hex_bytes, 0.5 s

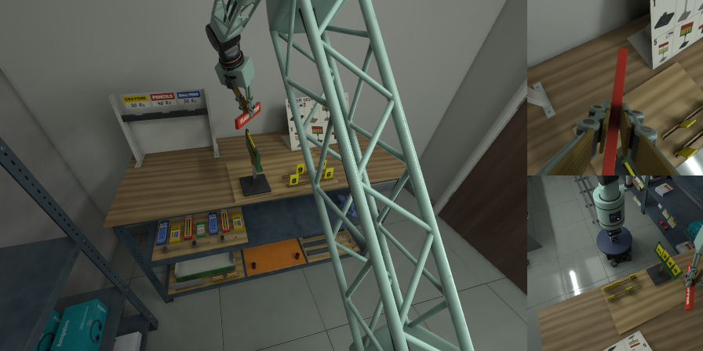R -71 390 958, 18 91 38, 91 0 -42, 15. Base. Camera 710, 0 63 78, 100 0 0

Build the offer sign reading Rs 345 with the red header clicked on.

694AA54A09E18063F8FFF800800800
